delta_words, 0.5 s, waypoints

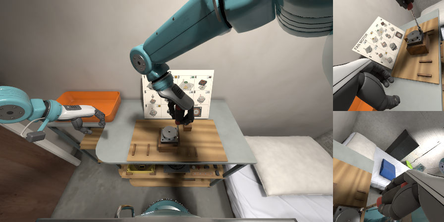R 45 313 254, -3 100 -3, 89 2 -46, 18, tips 16 29 124, 23 62 125, 7 62 124. L -287 374 255, 1 100 -1, -64 0 -76, 31, tips 15 -24 124, 24 -70 125, 6 -70 125. Base. Head 0 47. Camera 576, 0 73 68, 100 0 0

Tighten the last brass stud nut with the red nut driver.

R right 2 up 1 near 1 ccw 42 close 15t502514496i499493498m500494498 L right 0 close 1t499500500i500500500m500500500 B500500500 E501500
